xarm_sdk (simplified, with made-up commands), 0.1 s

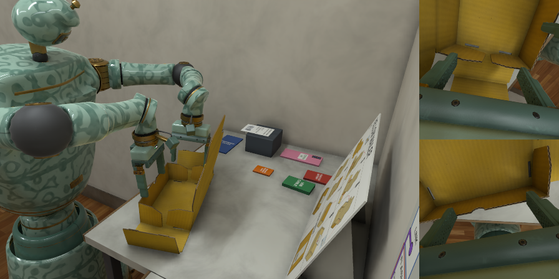R 450 -20 861, 7 1 -100, 6 -100 0, 110. L 508 116 864, -5 -8 -100, -100 -8 6, 95. Base. Camera 814 -658 1335, -27 86 -43, 95 30 1
right.set_servo_cartesian([450.3, -20.0, 861.4, -179.9, -4.0, 3.7])
right.set_gripper_position(849)
left.set_servo_cartesian([507.9, 116.5, 864.5, 176.8, -4.6, -85.3])
left.set_gripper_position(731)
base.move(0.0, 0.0, 0.0)

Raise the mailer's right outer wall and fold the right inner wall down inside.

right.set_servo_cartesian([451.1, -19.9, 848.8, -180.0, -4.0, 3.7])
left.set_servo_cartesian([493.6, 114.8, 857.0, 175.3, -4.4, -85.7])
left.set_gripper_position(584)
